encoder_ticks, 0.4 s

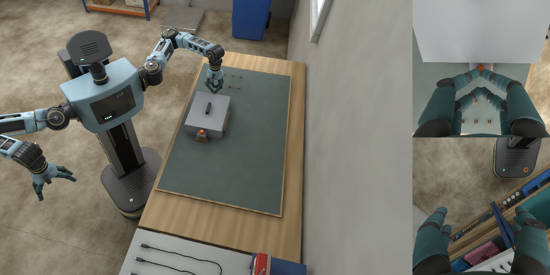R joints 48 112 -28 132 -65 96 120, 293 -373 143, 0 0 -100, 0 100 0, 112, tips 19 -66 131, 19 66 131, -19 66 131, -19 -66 131. L joints 86 132 -75 124 -80 96 -148, 210 513 90, 3 -1 -100, -79 -61 -2, 0, tips 18 7 130, 19 -10 130, -19 -5 130, -19 4 130. Torso joints 604. Base. Camera 1062 -236 1135, -47 38 -80, 62 78 1
2593,3318,1729,3550,1313,3141,3410,112,19,-66,131,19,66,131,-19,66,131,-19,-66,131,3025,3545,1190,3463,1136,3145,360,0,18,7,130,19,-10,130,-19,-5,130,-19,4,130,604,0,0,2048

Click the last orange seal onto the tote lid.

2595,3320,1727,3547,1314,3141,3405,112,19,-66,131,19,66,131,-19,66,131,-19,-66,131,3015,3533,1218,3466,1143,3171,376,0,18,13,129,19,-10,128,-19,-9,127,-19,9,128,604,0,0,2048
